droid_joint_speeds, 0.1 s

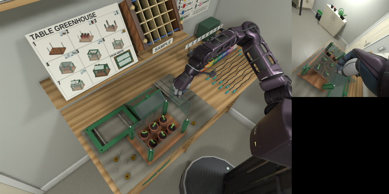R joints 124 48 -112 111 113 -49 -3, 465 -81 290, 0 0 -100, 50 86 0, 0, tips 13 35 105, 20 46 106, 5 45 105, -8 33 51, -16 31 48. Torso joints 698. Base. Camera 457 442 926, 19 -57 -80, -94 -34 2

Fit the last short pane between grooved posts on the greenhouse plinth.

[-0.18, 0.15, 0.03, 0.07, -0.01, 0.18, -0.18, 1.00, 0.000, 0.000, 0.000, 0.000, 0.000, 0.000, 0.000, 0.000, 0.000, 0.000, 0.000, 0.000, 0.000, 0.000, 0.000, -0.001, 0.000, 0.000, 0.00]
